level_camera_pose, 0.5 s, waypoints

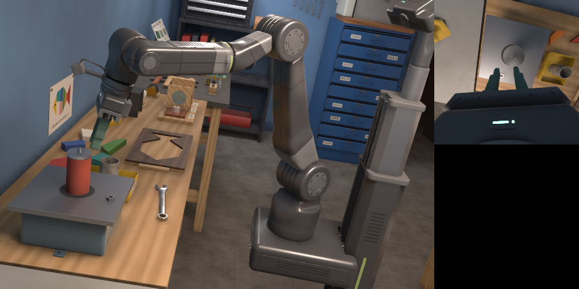R -213 403 1014, -25 97 -6, -26 0 97, 30. Base. Camera 648, 5 34 94, 99 -16 0
R447601503475597494474500597030 B500500500

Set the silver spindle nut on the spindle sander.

R458615500500600500470500595030
